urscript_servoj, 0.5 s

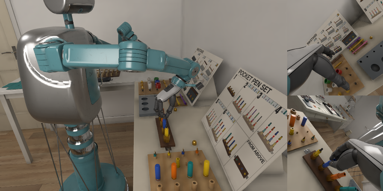R joints 99 21 -113 63 -63 109 22, 473 -225 95, -8 -2 -100, -95 -30 8, 1, tips 16 38 124, 24 53 124, 6 57 126. L joints 51 48 -23 144 52 -115 56, 409 238 225, 0 0 -100, -100 0 0, 96, tips 15 12 123, 21 -106 124, 4 -106 125. Torso joints 286. Base. Camera 388 -909 492, 0 92 -40, 100 -3 -7
servoj([1.7303, 0.3632, -1.9760, 1.0996, -1.0928, 1.8979, 0.3924]) # right
rq_move(251) # right
set_thumb([0.016, 0.038, 0.124]) # right
set_index([0.024, 0.053, 0.124]) # right
set_middle([0.006, 0.057, 0.126]) # right
servoj([0.8955, 0.8354, -0.4074, 2.5049, 0.9138, -2.0047, 0.9799]) # left
rq_move(0) # left
set_thumb([0.015, 0.012, 0.123]) # left
set_index([0.021, -0.106, 0.124]) # left
set_middle([0.004, -0.106, 0.125]) # left
set_torso([0.286])
set_base([0.000, 0.000, 0.0000])

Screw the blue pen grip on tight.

servoj([1.7109, 0.6643, -1.9184, 1.2081, -0.7549, 1.5121, 1.1432]) # right
rq_move(255) # right
set_thumb([0.016, 0.049, 0.120]) # right
set_index([0.023, 0.049, 0.123]) # right
set_middle([0.006, 0.048, 0.122]) # right
servoj([0.8941, 0.8359, -0.4073, 2.5050, 0.9134, -2.0038, 0.9798]) # left
set_base([0.000, 0.000, -0.0002])
